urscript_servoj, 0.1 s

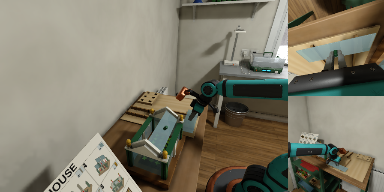R joints 22 -26 131 8 54 -20, 444 -130 41, 37 -4 -93, 10 100 0, 12. Camera 423 697 620, 31 -83 -47, -94 -33 -4
servoj([0.3873, -0.4520, 2.2807, 0.1348, 0.9458, -0.3497])
rq_move(226)

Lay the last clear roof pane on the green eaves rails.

servoj([0.3887, -0.4593, 2.2411, 0.1320, 0.9925, -0.3441])
rq_move(254)
